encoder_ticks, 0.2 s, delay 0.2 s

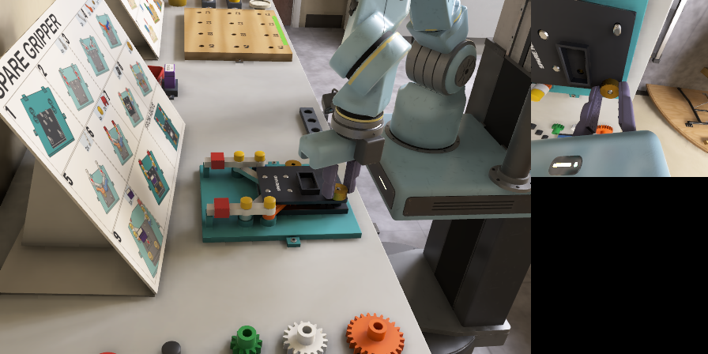R joints -34 30 27 101 -34 61 -59, 359 403 901, 0 1 -100, -93 -36 -1, 25. Torso joints 416. Camera 583 1030 1337, -14 -82 -55, -99 12 7
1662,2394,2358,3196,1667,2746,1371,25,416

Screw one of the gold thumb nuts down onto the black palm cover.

1559,2390,2223,3173,1752,2749,1876,17,415
